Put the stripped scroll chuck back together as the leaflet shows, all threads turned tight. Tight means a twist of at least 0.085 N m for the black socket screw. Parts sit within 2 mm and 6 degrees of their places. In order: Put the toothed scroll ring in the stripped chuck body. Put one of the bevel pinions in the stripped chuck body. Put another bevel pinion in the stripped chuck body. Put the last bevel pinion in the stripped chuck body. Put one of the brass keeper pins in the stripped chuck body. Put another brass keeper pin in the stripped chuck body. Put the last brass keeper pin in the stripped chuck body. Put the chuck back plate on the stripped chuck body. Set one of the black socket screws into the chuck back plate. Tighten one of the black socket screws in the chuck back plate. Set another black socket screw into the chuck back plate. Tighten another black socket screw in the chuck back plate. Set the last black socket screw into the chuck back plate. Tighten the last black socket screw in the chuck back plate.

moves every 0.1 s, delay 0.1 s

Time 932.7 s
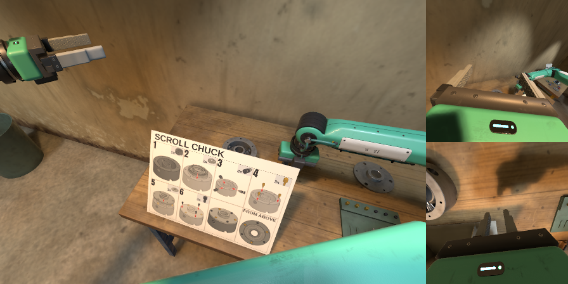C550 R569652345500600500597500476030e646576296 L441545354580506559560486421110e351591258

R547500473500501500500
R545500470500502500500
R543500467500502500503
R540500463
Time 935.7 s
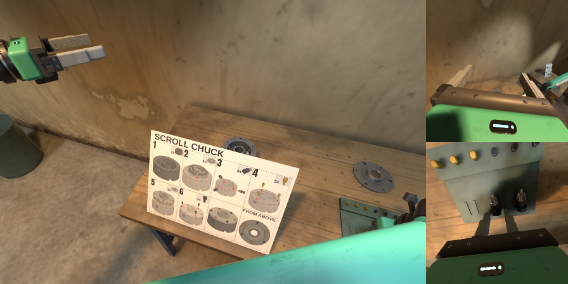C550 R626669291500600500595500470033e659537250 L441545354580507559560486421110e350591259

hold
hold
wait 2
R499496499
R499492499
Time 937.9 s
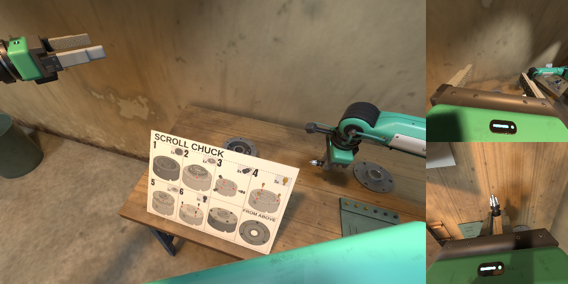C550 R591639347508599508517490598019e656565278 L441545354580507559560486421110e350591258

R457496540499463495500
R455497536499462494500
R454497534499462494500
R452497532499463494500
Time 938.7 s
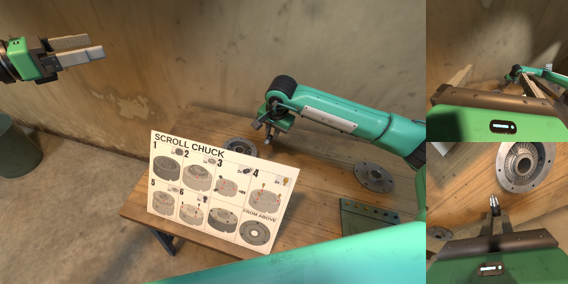C550 R551638376513598514419502559019e626588317 L441545354580507560560486421110e351591258

R446501519497462493500
R446503519497463493500
R446507519497464492500
R448512518497463492500
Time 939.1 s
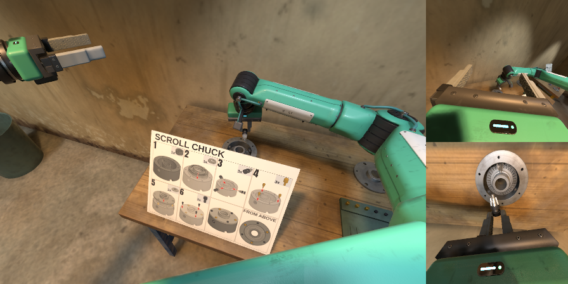C550 R528640385515597517401514507019e606588332 L441545354580507560560486421110e351591258

R451519517496463492500
R456526516496464492500
R466532513496467492500
R477535510497470493500
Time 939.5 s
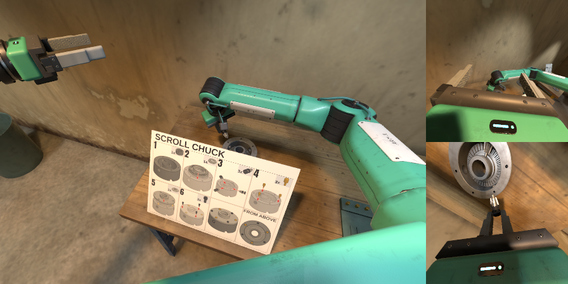C550 R508649393518596519414525455019e584588340 L441545354580507559560486421110e351591258

R489531505498476495500
R497525502498483497500
R501515500499490498500
R501508499499495499500
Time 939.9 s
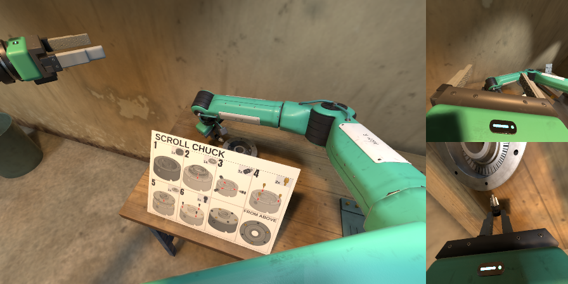C550 R503661395519596522435529430019e575590341 L441545354580506559560486421110e351591258

hold
hold
R502499499
hold
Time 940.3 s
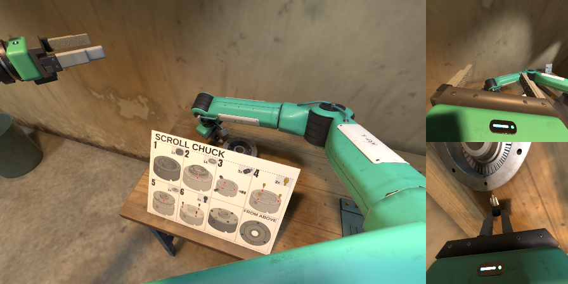C550 R503663395519596522437529428019e574591341 L441545354580506559560486421110e351591258

hold
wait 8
R502499499
R504500497
R505500496
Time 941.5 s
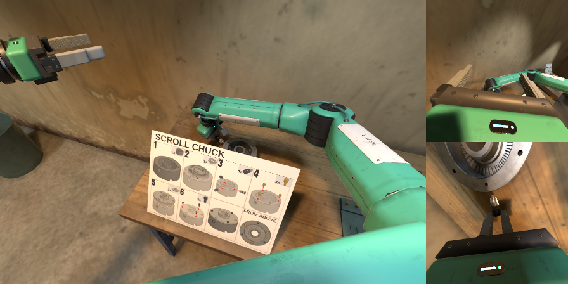C550 R504663395519596522437529428019e575591341 L441545354580506559560486421110e351591258

R506500495500501500500
R505500495
R505499495
R505499495
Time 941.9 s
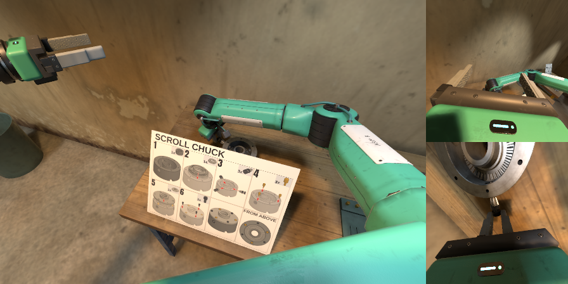C550 R505663394519596522436529429019e577591341 L441545354580506559560486421110e351591258

R505499496
R505499495
R505499495
R505499495
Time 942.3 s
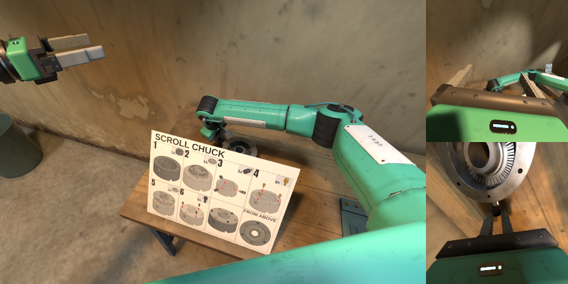C550 R507663392519596522436529429019e579591340 L441545354580506559560486421110e351591258

R505499496
R505499496
R505499495
R505499495
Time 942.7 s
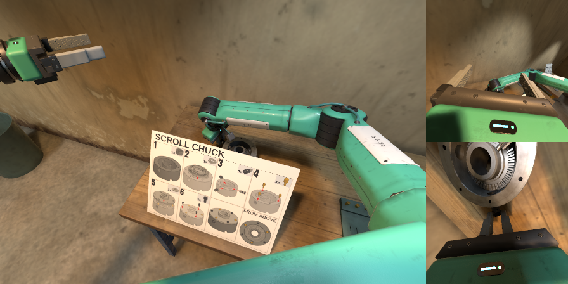C550 R509663391519596522436529429019e581591340 L441545354580506559560486421110e351591258

R505499495
R505499495
R506499496
R506499496
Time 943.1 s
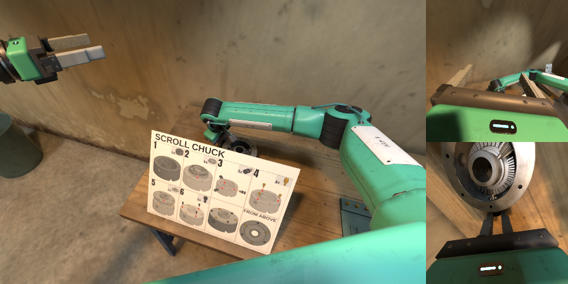C550 R511663389519596522436529429019e584591339 L441545354580506559560486421110e351591258

R505499496
R504499497
hold
hold
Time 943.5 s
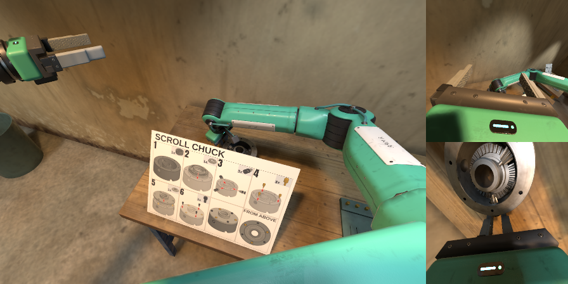C550 R512663388519596521436529429019e586591339 L441545354580506559560486421110e351591258

R501500499500500500510
R501500499500500500509
hold
R501499499
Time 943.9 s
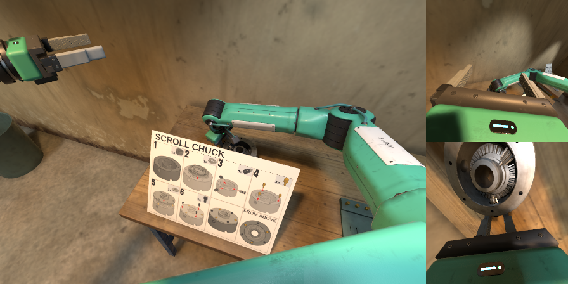C550 R512663388519596521436529429028e586591339 L441545354580506559560486421110e351591258

hold
R499499501
R496500504501499500500
R495501505
R496501504
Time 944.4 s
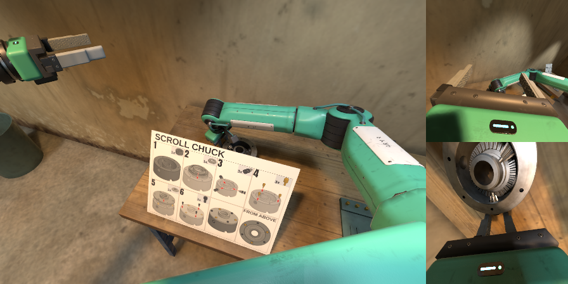C550 R511664389519596522437529428028e585591339 L441545354580506559560486421110e351591258

hold
R500499500500500500480
R501499499
hold
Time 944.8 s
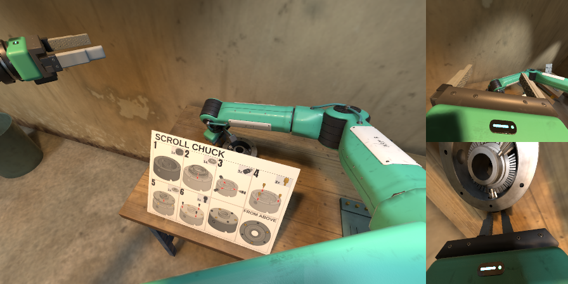C550 R510664390519596522437529428008e583591339 L441545354580506559560486421110e351591258

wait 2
R502499498
R504499497
R506499495
R506499495
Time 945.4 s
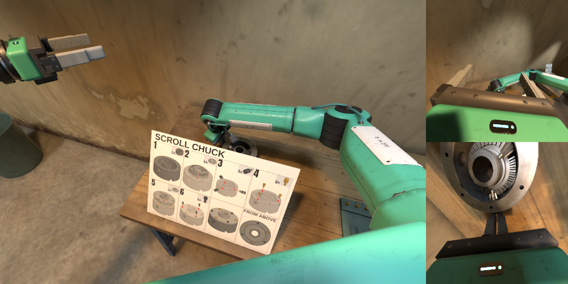C550 R511664389519596522437529428005e584591339 L441545354580506559560486421110e351591258

R505499495
R504499496
hold
hold
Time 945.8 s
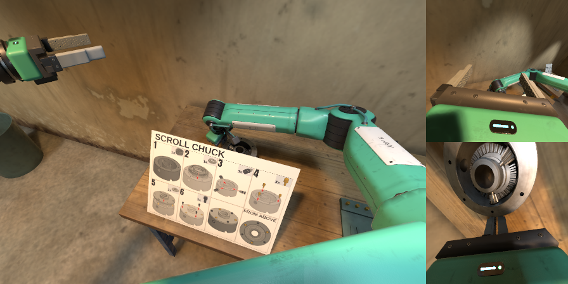C550 R512664388519596522437529428005e586591338 L441545354580506559560486421110e351591258

hold
R501498499
R500496500500502500500
R500488500501506501500
R501480499502511503504
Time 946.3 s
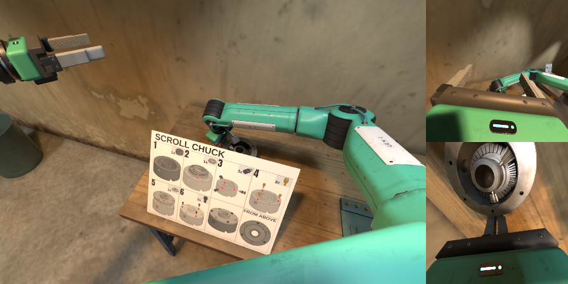C550 R512663388519596522435529430005e586591339 L441545354580506559560486421110e351591258

R510472495503519505500
R520466491503526507506
R534463485504532508500
R543468482504535509504
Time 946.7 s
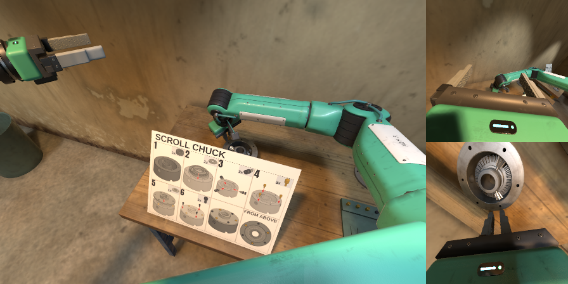C550 R518651385518596520415525454014e592588337 L441545353580506559560486421110e351591257

R549478482504536509500
R552484483504536508504
R555489482503537508500
R555492481503537508503
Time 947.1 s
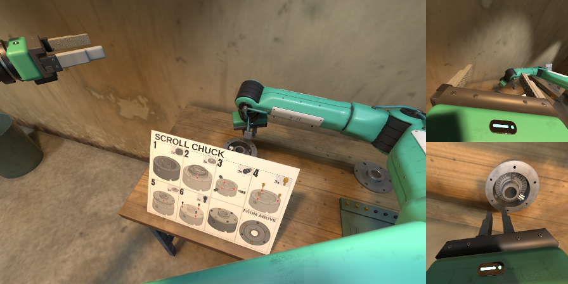C550 R538642379515597518401514506022e611586329 L441545354580506559560486421110e351591258

R555494480503537507500
R554496479503537507503
R554497477503537507500
R553498475503536507503
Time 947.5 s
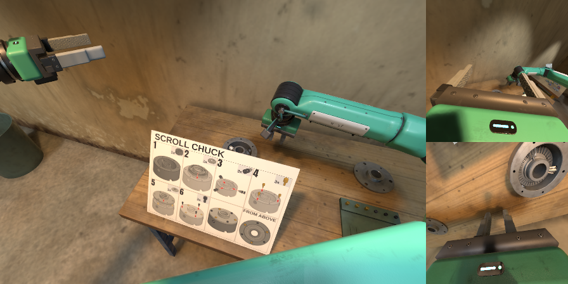C550 R561640370513598515418502557028e631583314 L441545354580506559560486421110e351591258

R551498473502536507500
R549498471502537506500
R547499467502537506500
R546500465501537506500
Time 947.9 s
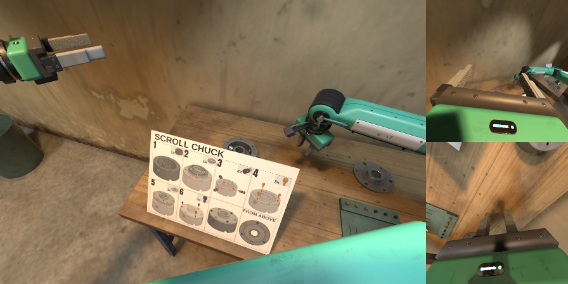C550 R583639359511599512460493591031e647576295 L441545354580507559560486421110e350591258

R544500462501537506500
R542500460501537505503
R540501458501537505500
R537501456501538505500
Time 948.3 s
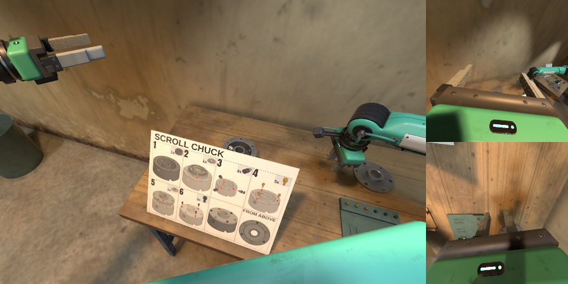C550 R601640343508599509514490598031e657561274 L441545354580507559560486421110e350591258

R535502454500538505500
R534502452500537504500
R532503451500537504500
R530505451500537504500e494466462
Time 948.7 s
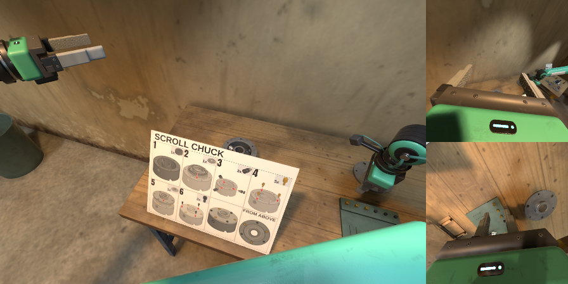C550 R617641323506600507564491576034e659541255 L441545354580507559560486421110e350591259

R530507451499538504500e492472465
R530510452499538503500e492475468
R529515453499537503500
R526519456499536503500
